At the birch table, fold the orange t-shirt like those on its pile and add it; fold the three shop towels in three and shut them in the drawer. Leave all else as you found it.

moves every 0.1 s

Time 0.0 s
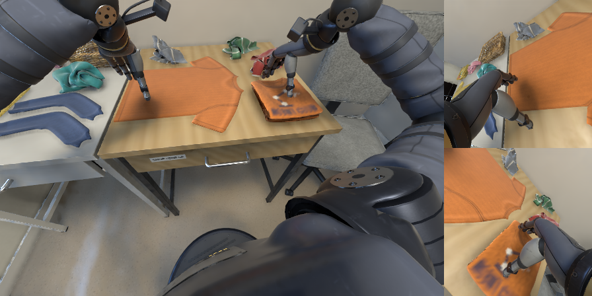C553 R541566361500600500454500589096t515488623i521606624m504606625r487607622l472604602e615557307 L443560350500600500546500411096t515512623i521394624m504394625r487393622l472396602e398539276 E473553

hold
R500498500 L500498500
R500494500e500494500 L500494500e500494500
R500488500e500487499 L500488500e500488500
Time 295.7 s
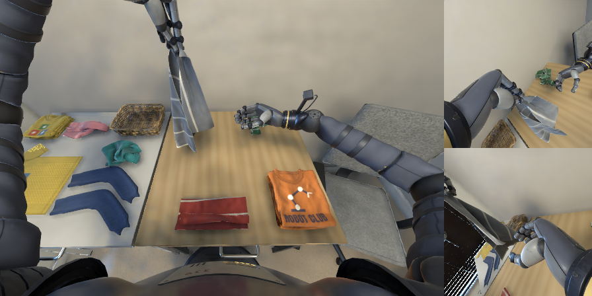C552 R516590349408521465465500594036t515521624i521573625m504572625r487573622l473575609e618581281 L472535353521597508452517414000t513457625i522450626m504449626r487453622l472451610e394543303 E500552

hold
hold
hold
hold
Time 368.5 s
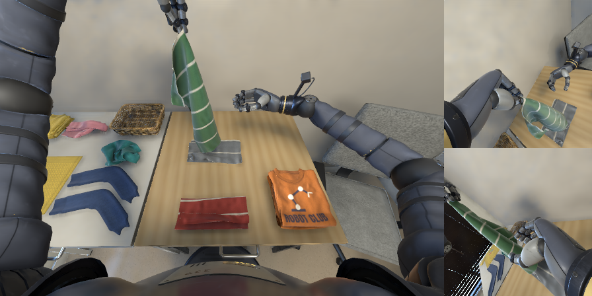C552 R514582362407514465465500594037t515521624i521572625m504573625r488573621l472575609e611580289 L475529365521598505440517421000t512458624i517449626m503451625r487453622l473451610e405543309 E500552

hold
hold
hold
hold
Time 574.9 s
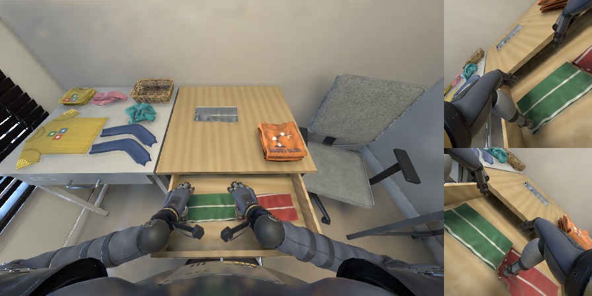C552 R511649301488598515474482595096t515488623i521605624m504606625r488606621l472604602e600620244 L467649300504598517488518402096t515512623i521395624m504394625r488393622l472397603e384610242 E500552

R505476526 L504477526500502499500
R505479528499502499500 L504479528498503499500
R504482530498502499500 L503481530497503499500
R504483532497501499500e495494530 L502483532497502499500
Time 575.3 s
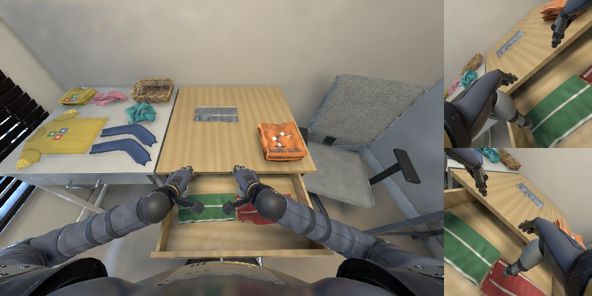C552 R514640313490599513476485596096t515488623i521606624m504606625r488607621l472605602e598619255 L468640313506599514484515402096t515512623i521395624m504394625r488393622l472395602e386609253 E500552

R504484533497501499500e495492530 L502485532497502499500
R504486533497502499500e493493528 L503486533496502499500
R503489533496502499500 L502488534496502499500
R502492535497501499500 L501492535497501500500
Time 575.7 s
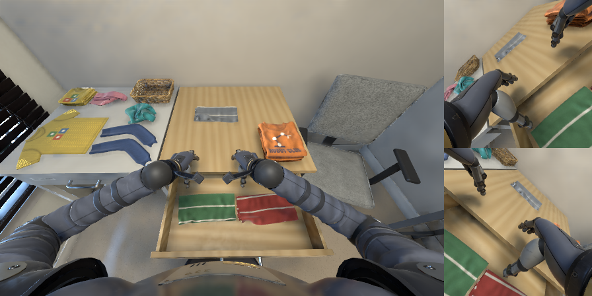C552 R515634328491599507478491597096t515488623i521606624m504606625r488607621l472605602e595616268 L469634328507599508482509402096t515512623i521395624m504394625r488393622l472395602e388607265 E500552

R501495536497501500500 L501495535497501500500e508494524
R502498535 L500498535e507493522
R501499535498500500500 L500499535498500500500
R501500535 L500500535498500500500
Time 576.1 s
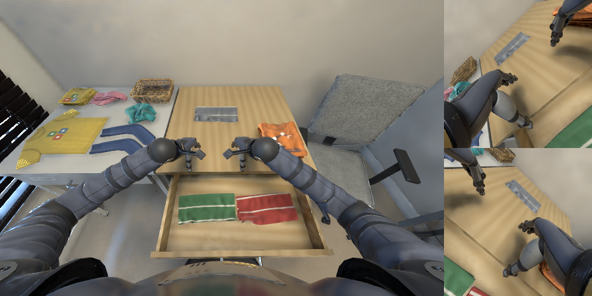C552 R516633344492600503478495597096t515488623i521606624m504606625r488607621l472605602e591613277 L470634343507600503481505402096t515512623i521395624m504394625r488393622l472395602e393605276 E500552

R500500535499500499500 L500500535499500500500
R500501535499500499500 L500500535499500500500
R500500536499500500500 L500500535499500500500
R500500536499500500500 L500500535499500500500
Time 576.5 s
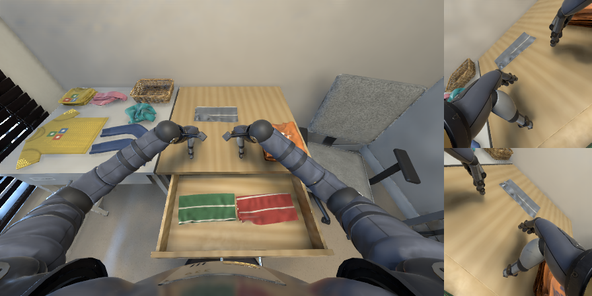C552 R516634360492600501478498597096t515488623i521606624m504606625r488607621l472605602e586610286 L469634359507600501481502402096t515512623i521395624m504394625r488393622l472395602e399603284 E500552

R500500535499500500500 L500500535499500500500
R500500534499500500500 L500500535499500501500
R500500534499500499500 L499501535499500501500
R500501534 L499501535
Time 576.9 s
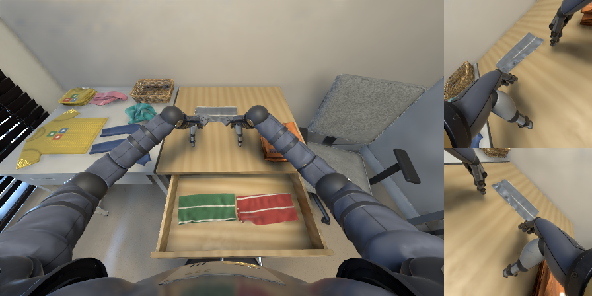C552 R516634376493600498477500597096t515488623i521606624m504606625r488607621l472605602e579605294 L469634375506600498480499402096t515512623i521395624m504394625r488393622l472395602e406600293 E500552

R500502533500501500500 L499501535500499500500
R500503533500501500500e485485517 L500502535500499500500
R500504533500500500500 L500502535500500500500
R499505532499500500500 L499503535499500500500
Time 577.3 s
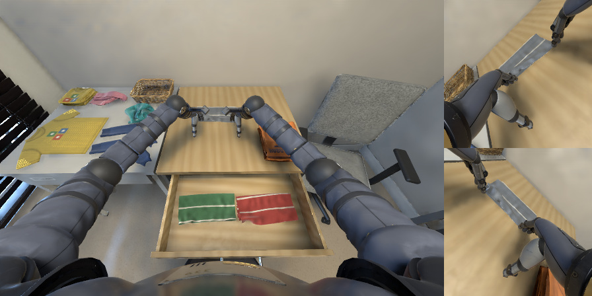C552 R516636390493600497478502598096t515488623i521606624m504606625r488607621l472605602e571599302 L469635391506600497480498402096t515512623i521395624m504394625r488393622l472395602e416596301 E500552

R499505531 L499503535
R499506532500500500500 L499504535
R500507530 L499504534500500500500
R500506524500500499500 L499503527
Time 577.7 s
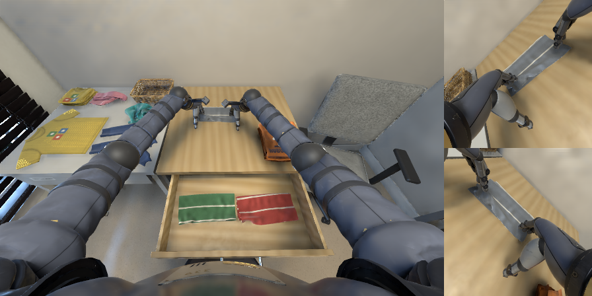C552 R516639404493600495478503597096t515488623i521606624m504606625r488607621l472605602e560590309 L469637406507600495480496402096t515512623i521395624m504394625r488393622l472395602e429588309 E500552

R500504517 L499502519
R500501508 L499501510
R500500502
R500500500 L500500500500500501500
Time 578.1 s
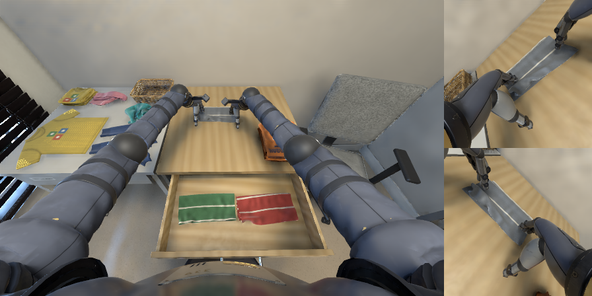C552 R516640407494600495478503597096t515488623i521606624m504606625r488607621l472605602e553585312 L469638410506600496480497402096t515512623i521395624m504394625r488393622l472395602e436583312 E500552

hold
hold
L500500499
hold
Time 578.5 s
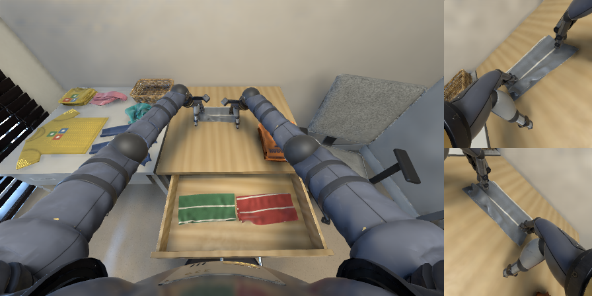C552 R516640407494600496478503597096t515488623i521606624m504606625r488607621l472605602e553585312 L469638410506600495480496402096t515512623i521395624m504394625r488393622l472395602e436583312 E500552

hold
hold
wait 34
R500502500 L500503501
R500505500 L501507502
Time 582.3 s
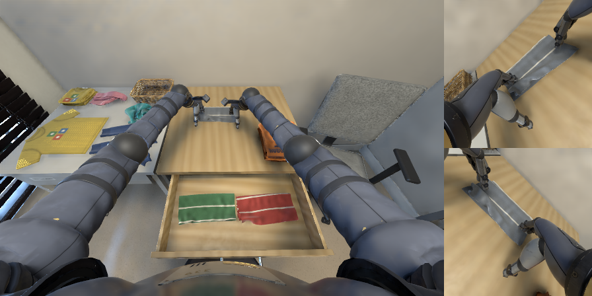C552 R516640407494600495478503597096t515488623i521606624m504606625r488607621l472605602e553585312 L469638410506600495480496402096t515512623i521395624m504394625r488393622l472395602e436583313 E500552

R500506500 L501509503
R500507500 L500509502
R500507500 L500508501
R499507500 L499509500
